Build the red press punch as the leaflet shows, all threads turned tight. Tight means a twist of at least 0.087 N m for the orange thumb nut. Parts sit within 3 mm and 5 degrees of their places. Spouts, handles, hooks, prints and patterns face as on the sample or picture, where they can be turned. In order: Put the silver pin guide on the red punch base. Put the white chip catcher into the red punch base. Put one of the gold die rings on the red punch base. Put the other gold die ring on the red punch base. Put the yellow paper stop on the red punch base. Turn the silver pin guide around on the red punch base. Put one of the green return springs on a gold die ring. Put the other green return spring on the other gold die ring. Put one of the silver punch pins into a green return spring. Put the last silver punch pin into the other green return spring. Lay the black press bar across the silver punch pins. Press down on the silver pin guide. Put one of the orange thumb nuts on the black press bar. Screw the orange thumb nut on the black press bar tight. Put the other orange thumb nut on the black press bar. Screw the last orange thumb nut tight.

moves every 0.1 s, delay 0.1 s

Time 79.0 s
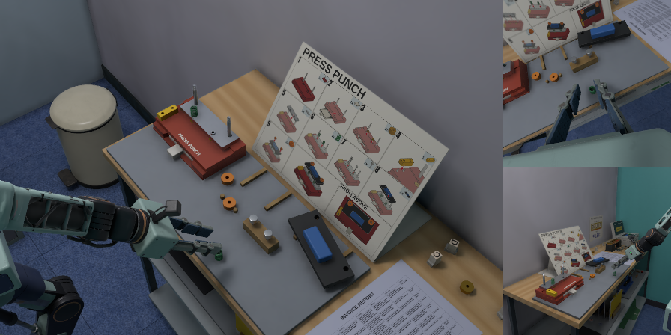C550 R479764417564570531543500410034e399645355

R501503501
hold
R500500500
hold
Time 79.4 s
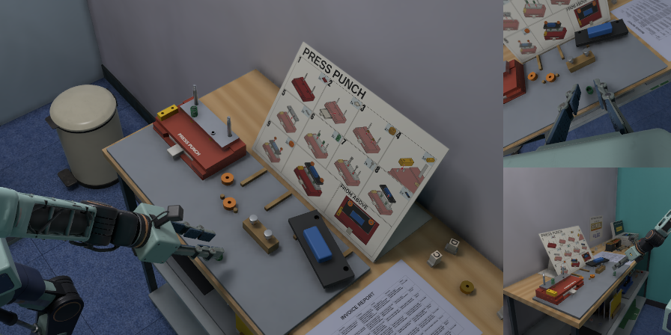C550 R480765417564570530543500410034e400645355

hold
R502508501
R505516502e518511501
R507519503e521514500
R507517503e518515498
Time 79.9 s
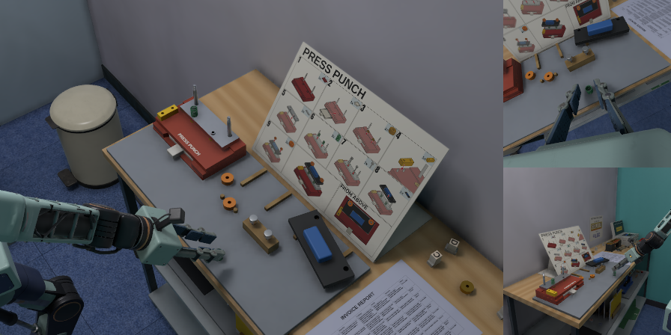C550 R481769417564570530543500410034e406650355

R504513502e513512498
R502508501e507507499
Re503503500
hold
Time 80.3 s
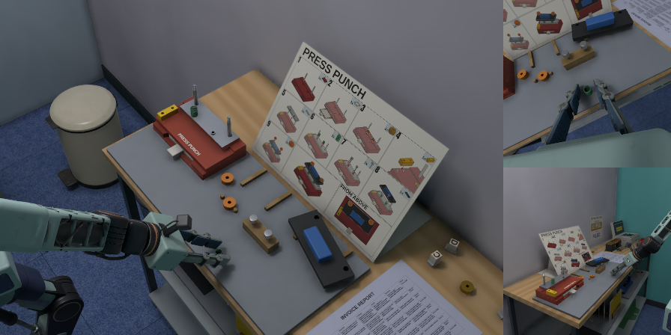C550 R483774418564570530543500410034e410653354

R500500500499500500481
hold
hold
hold
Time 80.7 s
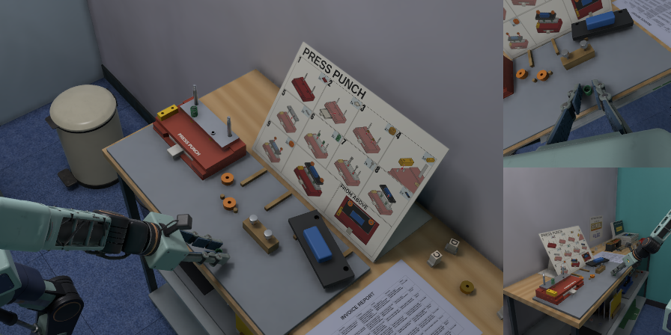C550 R483774418564571530543499410017e410653355

hold
hold
R500492501500500500496
R500484505
R498481519500501500500
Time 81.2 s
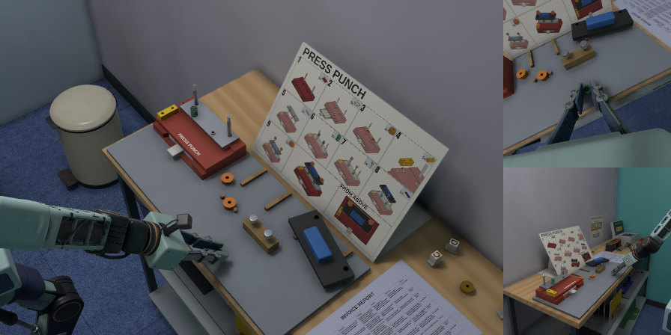C550 R483772419564571530543499410017e408650357

R497484533500502500500
R497487545500502500500
R496489550500502500500
R496490552500502500500
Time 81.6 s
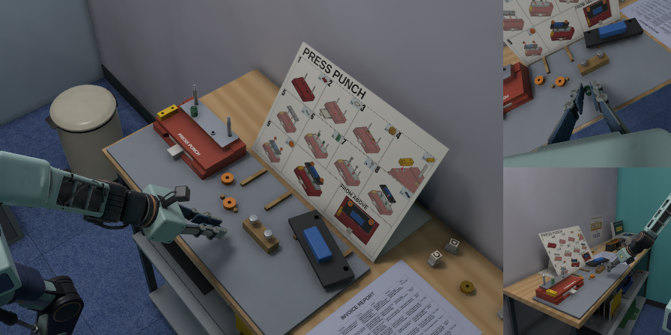C550 R482765434565570528541499409017e413643373

R496491552500502500500
R496492552500502500500
R496492552500502500500
R496492552501502500500
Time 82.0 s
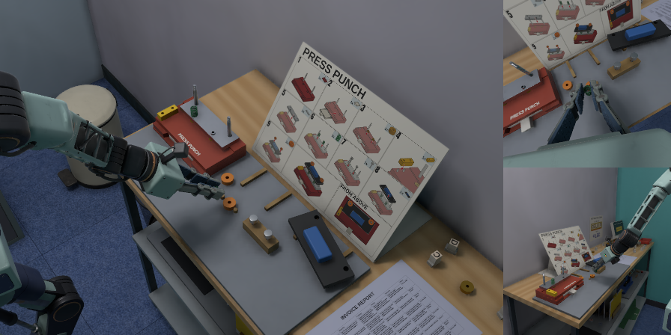C550 R480761458566570526537499407017e418640393

R496493552501502500500
R496494553500502500500
R496495553500502500500
R496495548500502500500
